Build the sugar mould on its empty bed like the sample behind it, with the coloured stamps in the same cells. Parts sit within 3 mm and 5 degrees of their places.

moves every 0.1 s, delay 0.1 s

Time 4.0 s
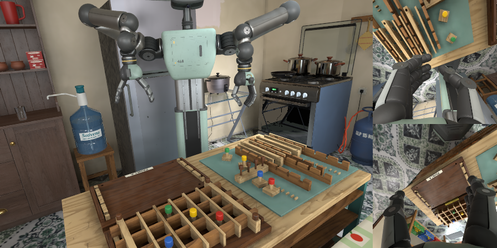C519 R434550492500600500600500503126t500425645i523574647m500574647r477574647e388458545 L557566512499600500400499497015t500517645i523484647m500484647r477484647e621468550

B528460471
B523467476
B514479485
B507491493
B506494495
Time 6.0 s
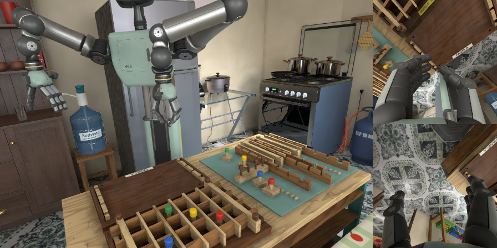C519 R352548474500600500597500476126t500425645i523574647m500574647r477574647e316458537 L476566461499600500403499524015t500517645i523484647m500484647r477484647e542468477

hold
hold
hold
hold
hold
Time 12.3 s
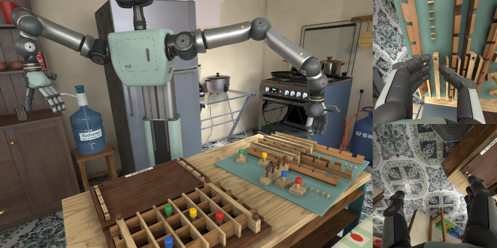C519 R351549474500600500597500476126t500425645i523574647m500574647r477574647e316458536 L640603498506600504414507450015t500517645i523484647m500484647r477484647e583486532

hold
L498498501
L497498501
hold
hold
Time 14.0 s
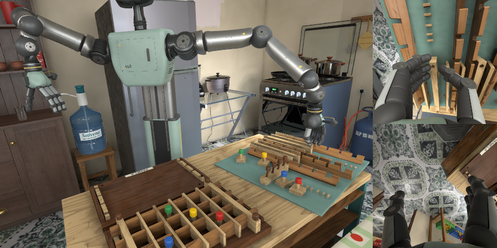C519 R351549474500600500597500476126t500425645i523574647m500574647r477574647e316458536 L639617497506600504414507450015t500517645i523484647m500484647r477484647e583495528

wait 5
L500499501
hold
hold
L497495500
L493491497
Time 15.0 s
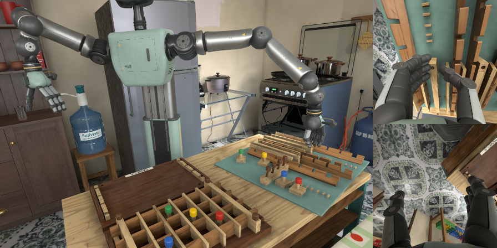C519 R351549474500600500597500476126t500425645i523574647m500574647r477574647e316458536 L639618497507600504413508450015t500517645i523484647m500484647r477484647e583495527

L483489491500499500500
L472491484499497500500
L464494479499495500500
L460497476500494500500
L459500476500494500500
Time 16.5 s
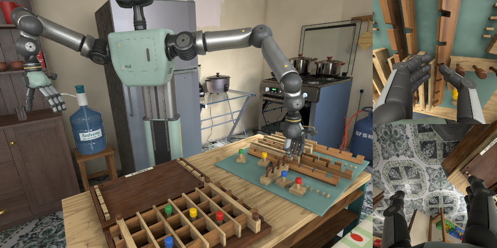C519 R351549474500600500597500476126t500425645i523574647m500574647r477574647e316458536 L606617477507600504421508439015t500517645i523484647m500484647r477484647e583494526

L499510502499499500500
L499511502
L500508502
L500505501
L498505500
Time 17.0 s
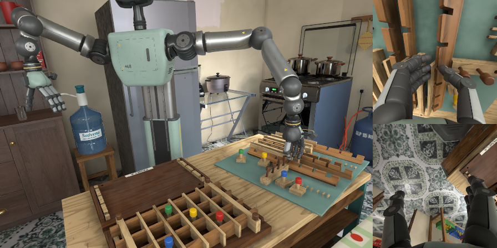C519 R351549474500600500597500476126t500425645i523574647m500574647r477574647e316458536 L607621478507600504421508439015t500517645i523484647m500484647r477485646e583496525

L498505500
Lr500498501
Lr500498502
hold
Lt500499501i500502500m500501501
Lt500496500i500505500m500504500r500502501
Lt500495500i500505500r500503501
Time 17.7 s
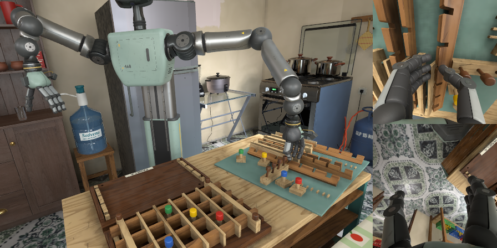C519 R351549474500600500597500476126t500425645i523574647m500574647r477574647e316458536 L607621478507600504422508439015t500517645i523484647m500484646r477485646e583497525

Lt500495500i500506500m500505500r500503501
Lt500495500i500506500m500505500r500503501
Lt500495500i500506500m500505500r500503501
Lt500495500i500506500m500505500r500504501
Lt500495500m500506500
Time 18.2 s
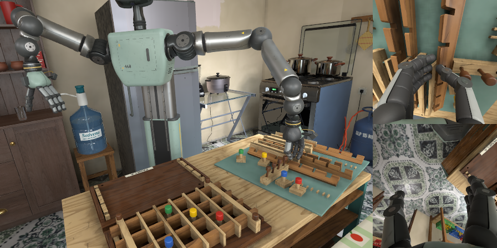C519 R351549474500600500597500476126t500425645i523574647m500574647r477574647e316458536 L607621478507600505422508439005t500510645i523493647m500487647r477488646e583497525

L496505499r500504501
L496499499m500507499r500505500
L496491499m500508499r500506500
L497475499m500503499r500502499
L497459501t500492497i500504498m500505498r500503498
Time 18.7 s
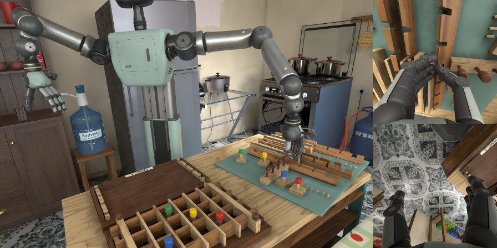C519 R351549473500600500597500476126t500425645i523574647m500574647r477574647e316458536 L606619477506600504421508439000t500507645i523496647m500492648r477493647e583495526

L490456501t500496498i500502499m500502498r500500499
L482464501m500503498e500483512
L480478499500496501500e501495509
L479490497500491501500e501502504
L470498497500489500500m500504499e500503498
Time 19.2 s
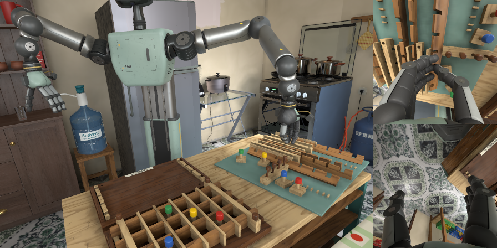C519 R351549474500600500597500476126t500425645i523574647m500574647r477574647e316458537 L599601477506600503424507435000t500505644i523498646m500491647r477494646e583484533

L459500496500488500500
L451499496500487500500
L444499495500486500500
L443500495500485500500
L444500495500485500500
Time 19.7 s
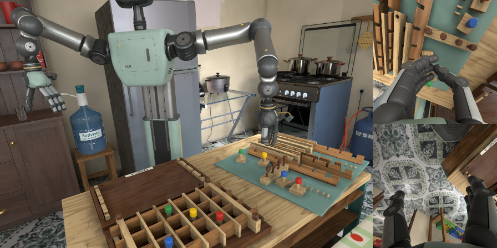C519 R351549474500600500597500476126t500425645i523574647m500574647r477574647e316458537 L575601474505600505442507419000t500505644i523498646m500491647r477493646e583487531

L444500495500485500500
L444500494500485500500
L443500494500485500500
L444500495500485500500
L451500496500487500500
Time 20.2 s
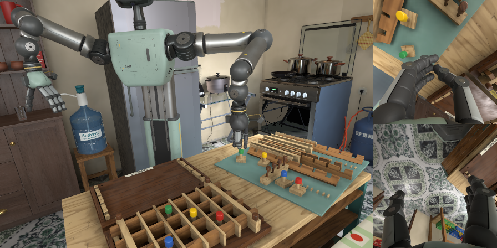C519 R351549474500600500597500476126t500425645i523574647m500574647r477574647e316458536 L544601471503600507467508406000t500505644i523498646m500491647r477493646e582499521

L458500497500489500500
L461500497500489500500e487519474
L462500497500490500500e485510471
L464499496500491500500e484503470
L462499497500490499500e482504469
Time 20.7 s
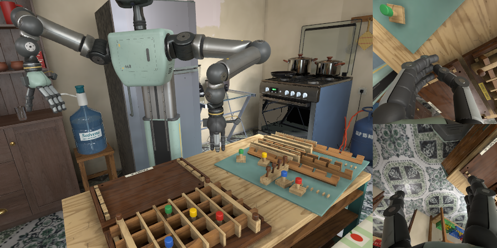C519 R351549474500600500597500476126t500425645i523574647m500574647r477574647e316458537 L524601468502600507485508401000t500505644i523498646m500491647r477493646e576510507

L455499496500488499500e477504464
L447500496500486500500e470503459
L443500495500485500500m500503499e465499457
L444499495500485500500e459495457
L444499495500485500500e456490459
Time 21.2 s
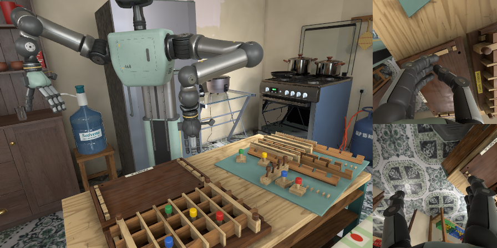C519 R351549474500600500597500476126t500425645i523574647m500574647r477574647e316458537 L495602466501600509511508401000t500505644i523498646m500491647r477493646e562511487

L444500495499484500500e454485462
L448500495499484500500e453483467
L454500496500484500500e455482473
L465500497500484500500e465490482
L474501498499486501500e476498489
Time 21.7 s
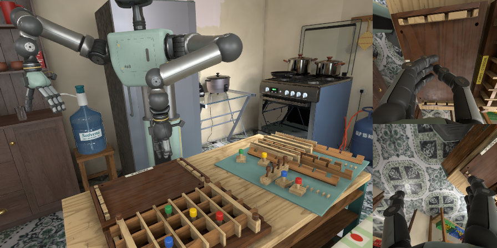C519 R351549474500600500597500476126t500425645i523574647m500574647r477574647e316458537 L468602463499600509539508408000t500505644i523498646m500491647r477493646e537503468

L476505498500491501500e479507492
L474509498500495501500e474510491
L472516498
L476522498
L485520499
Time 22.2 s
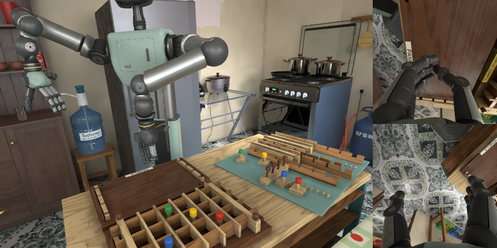C519 R351549474500600500597500476126t500425645i523574647m500574647r477574647e316458537 L453608461498600509550509414000t500505644i523498646m500491647r477493646e523506463

L495513500
L501506502
hold
hold
hold
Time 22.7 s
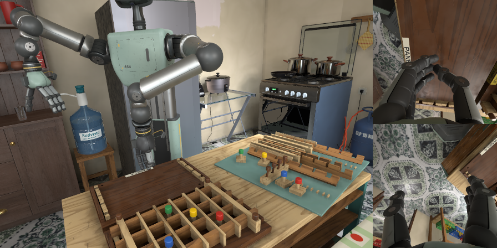C519 R351549474500600500597500476126t500425645i523574647m500574647r477574647e316458537 L451613461497600508550509414000t500505644i523498646m500491647r477493646e519510462

hold
hold
L501500500
hold
hold
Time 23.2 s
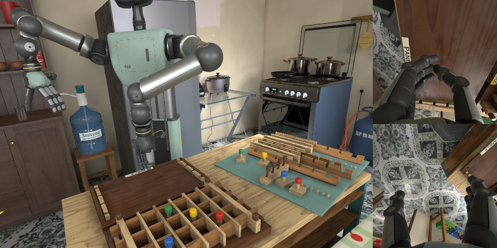C519 R351549474500600500597500476126t500425645i523574647m500574647r477574647e316458537 L451613461497600508550509414000t500505644i523498646m500491647r477493646e519510462

hold
L503493501t500501500i500497501m500501499r500498501
L507487501t500511501i500487502m500492500r500490502
L520483501t500518501i500481501m500486500r500483501
L534483501t500524500i500479500m500480499r500483500
L546487502499499499500t500520499i500484499r500484499
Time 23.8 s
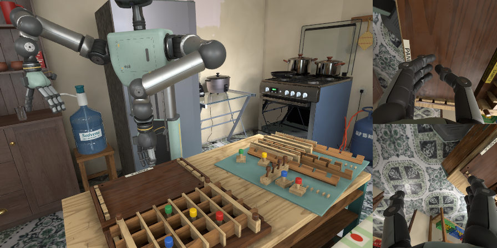C519 R350549474500600500597500476126t500425645i523574647m500574647r477574647e316458537 L455609461497600508550508414009t500512645i523489647m500485647r477486647e524507463

L553493502499498499500t500513500i500487500e545490519
L556497502499498499500t500507500m500496500e546492523
L554499502499498500500r500497500e545495527
L554500502499498500500i500498500
L555500502499498499500
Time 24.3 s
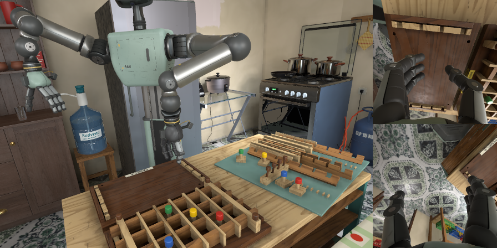C519 R351549474500600500597500476126t500425645i523574647m500574647r477574647e316458537 L482605461498600506553506415043t500531645i523471647m500470646r477471646e548503475

L555499503
L554499502499498499500
L555499502
L554499502499498500500
L553499502499498500500
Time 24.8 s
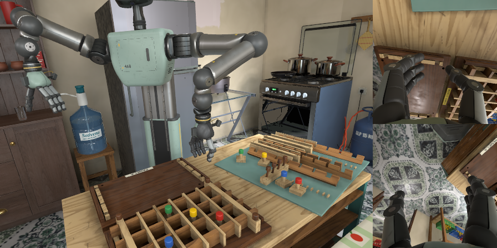C519 R351549474500600500597500476126t500425645i523574647m500574647r477574647e316458537 L512605461498600504556504417044t500532645i523470647m500470647r477470646e569502495

L554500503499498499500
L553500503
L553499502499499499500
L554499502499498499500
L554499503499498499500
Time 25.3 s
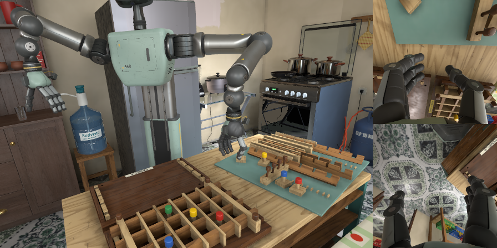C519 R351549474500600500597500476126t500425645i523574647m500574647r477574647e316458536 L542605462499600502558503419044t500532645i523470647m500470647r477470646e580502515

L554499503499498499500
L553500503499498500500e504502520
L552502502498498500500e503503516
L550504503498498499500e502503511
L542509503e501501501
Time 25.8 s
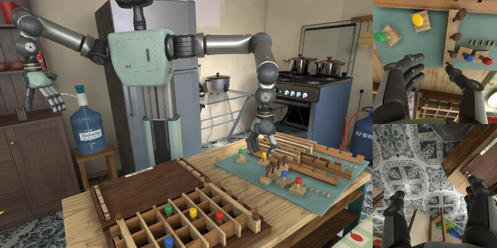C519 R351549474500600500597500476126t500425645i523574647m500574647r477574647e316458537 L571606462499600500561501421044t500532645i523470647m500470647r477470646e583502528

L531513502500499499500e498501495
L518513502
L507509501
L502505502
hold
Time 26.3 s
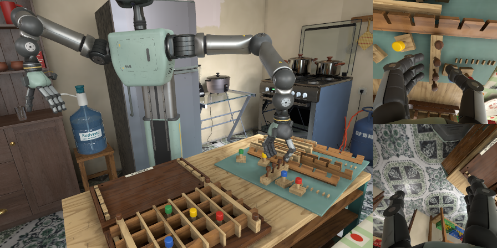C519 R351549474500600500597500476126t500425645i523574647m500574647r477574647e316458536 L586612463500600500562500422044t500532645i523470647m500470647r477470646e583503527

L499499501
hold
hold
hold
L498499501
hold
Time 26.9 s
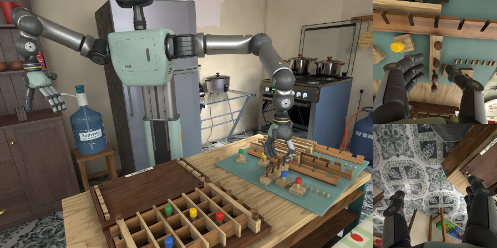C519 R351549474500600500597500476126t500425645i523574647m500574647r477574647e316458536 L587613463500600500562500422044t500532645i523470647m500470647r477470646e583503527

L498498501
hold
hold
hold
L499508501
L499518501
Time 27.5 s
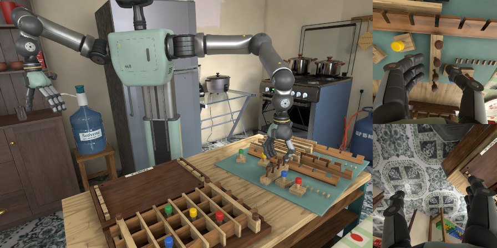C519 R351549474500600500597500476126t500425645i523574647m500574647r477574647e316458536 L586613463500600500562500422044t500532645i523470647m500470647r477470646e583503527

L500524501
L500524501499500500500
L500520501
L500515501
L499509501
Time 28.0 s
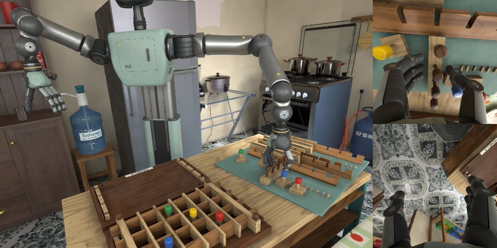C519 R351549474500600500597500476126t500425645i523574647m500574647r477574647e316458536 L586625463499600500562500422044t500532645i523470647m500470647r477470646e581504520

L499505502
hold
L500500501
hold
hold
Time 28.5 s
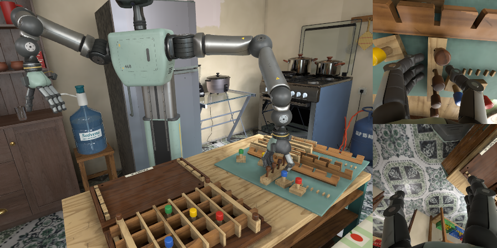C519 R351549474500600500597500476126t500425645i523574647m500574647r477574647e316458537 L586628463500600499562500422044t500532645i523470647m500470647r477470646e581504518

Lt500498500i500502500m500502500r500501500
Lt500495500i500506500m500505500r500505500
hold
Lt500494500i500506500m500505500
Lt500494500i500506500m500505500r500504500
Lt500494500i500506500m500505500r500504500
Lt500494500i500506500m500505500r500504500
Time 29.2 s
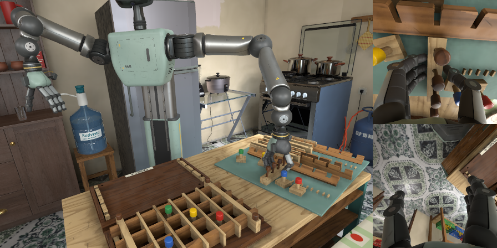C519 R351549474500600500597500476126t500425645i523574647m500574647r477574647e316458537 L586628463499600499562500422032t500526645i523477647m500476647r477475646e581505518

Lt500497500i500501499m500505500r500504500
Lt500500499i500500499m500499500r500504500
Lt500497499i500503499m500501500r500499500
Lt500487496i500508498m500506498r500504499
Lt500478491i500513496m500512496r500509497
L499499501t500472488i500517495m500515495r500514496
L498499501m500515495
L496499502t500474488r500513496
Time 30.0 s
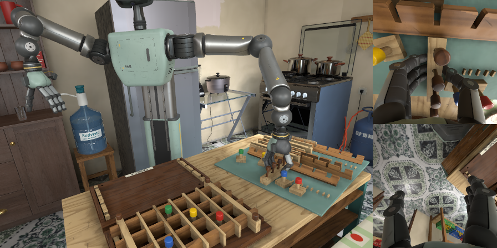C519 R351549474500600500597500476126t500425645i523574647m500574647r477574647e316458536 L586628463499600499562500422024t500521645i523479647m500479646r477479646e581505518

L493499502499501500500
L489499503500502500500
L484499503500503500500
L480499503500503501500i500513496m500512496r500510497
L476499503500504501500i500513495r500510496
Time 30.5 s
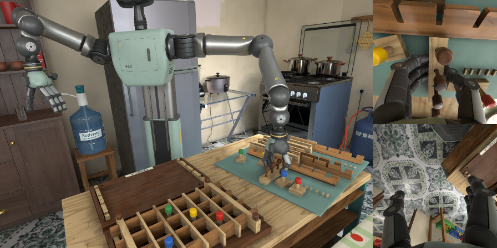C519 R352549474500600500597500476126t500425645i523574647m500574647r477574647e316458536 L584628463501600499561499421024t500524645i523482646m500482646r477482646e581504519

L476499502500504501500
L477499501500504501500
L478499501499504501500
L478499502499503501500
L478499502500503501500
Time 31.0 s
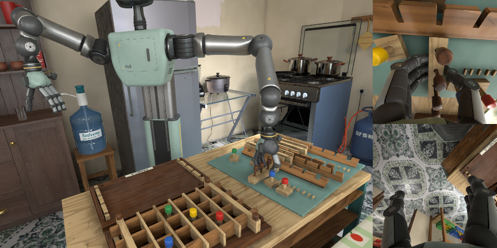C519 R351549474500600500597500476126t500425645i523574647m500574647r477574647e316458537 L574628465500600499556499417024t500523645i523481646m500482646r477482646e581504519

L477499502500504501500
L479499502500503501500
L481499502500503501500
L484499502
L489499501500502501500
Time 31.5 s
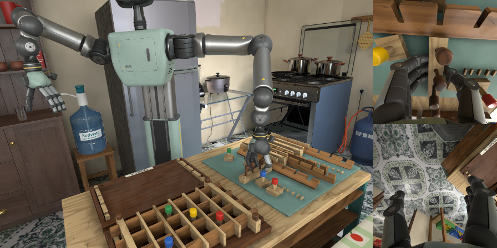C519 R351549474500600500597500476126t500425645i523574647m500574647r477574647e316458537 L567628465501600499552499415024t500523645i523481646m500482646r477482645e581504519

L489499501
hold
hold
hold
hold
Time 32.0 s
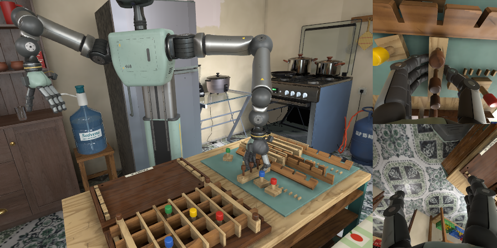C519 R351549474500600500597500476126t500425645i523574647m500574647r477574647e316458537 L565628466500600499552499414024t500523645i523481646m500481646r477482645e581504518

L500499501500500500500
hold
L500499501
Li500515495m500514495r500512496
Lt500477491i500513496m500512496r500510497
Lt500490497i500506499m500505499r500504499
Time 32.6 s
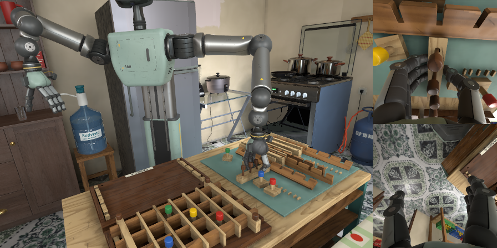C519 R351549474500600500597500476126t500425645i523574647m500574647r477574647e316458537 L565628465500600499552499414024t500522645i523481646m500481646r477481646e581504518

Lt500501500i500499500m500499500r500499500
hold
Lt500501500m500499500r500499500
Li500499500
Lt500502500i500498500m500498500r500498500
Lt500506500i500493500m500493500r500494500
Lt500508500i500493500m500492500r500493501
Lt500505500m500494500
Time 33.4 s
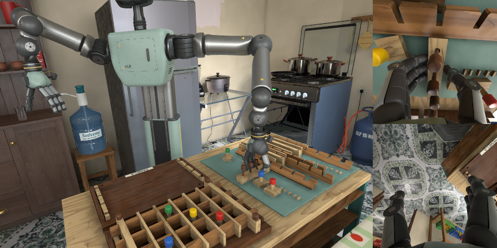C519 R351549474500600500597500476126t500425645i523574647m500574647r477574647e316458536 L565628466500600499552499414034t500527645i523475647m500475647r477476646e581504518

hold
hold
L499498501
L497494501
L495488500
L496477500500501501500
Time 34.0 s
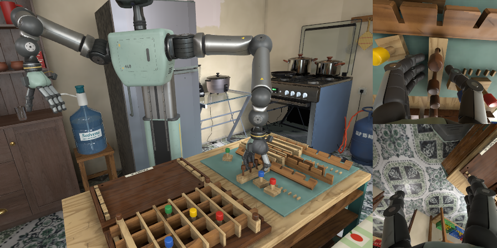C519 R351549474500600500597500476126t500425645i523574647m500574647r477574647e316458536 L565628466500600499551499414042t500531645i523471647m500471647r477472647e581504519

L497465501
L499460501
L499463502
L499475501
hold
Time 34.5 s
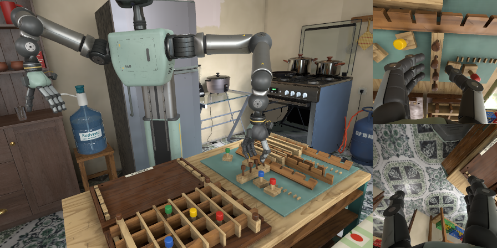C519 R351549474500600500597500476126t500425645i523574647m500574647r477574647e316458537 L564611466499600499551499414042t500531645i523471647m500471647r477472647e583502528

L500498501
hold
hold
hold
hold
